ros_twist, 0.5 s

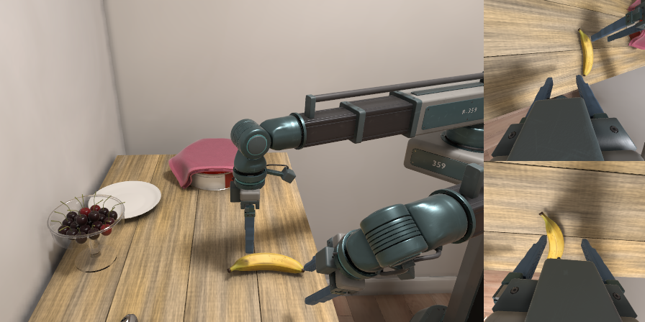R 617 -440 936, 0 0 -100, -72 -69 0, 71. L 683 -232 979, -15 -55 -82, -67 -55 50, 48. Camera 1157 42 1499, -65 -61 -46, -68 73 0

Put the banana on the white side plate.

right_twist: {linear: {x: -0.022, y: 0.073, z: 0.001}, angular: {x: 0.00, y: 0.00, z: 0.00}}
right_gripper: {position: 0.071}
left_twist: {linear: {x: 0.000, y: 0.000, z: 0.000}, angular: {x: 0.00, y: 0.00, z: 0.00}}
left_gripper: {position: 0.048}
